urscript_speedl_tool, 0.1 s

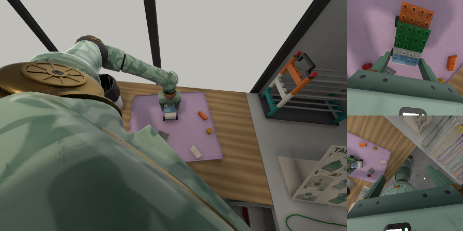R 346 164 71, 0 100 0, 68 0 -73, 110. L -21 594 446, 0 100 0, 100 0 10, 75. Base. Head 47 56. Camera 685, 0 83 56, 100 0 0

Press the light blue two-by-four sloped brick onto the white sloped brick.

speedl(in_tool([0.000, 0.000, 0.000, 0.00, 0.00, 0.00]), a=5) # right
rq_move(0) # right
speedl(in_tool([0.000, 0.000, -0.036, 0.00, 0.00, 0.00]), a=5) # left
rq_move(80) # left
set_base([0.000, 0.000, 0.00])
set_head([0.00, 0.00])
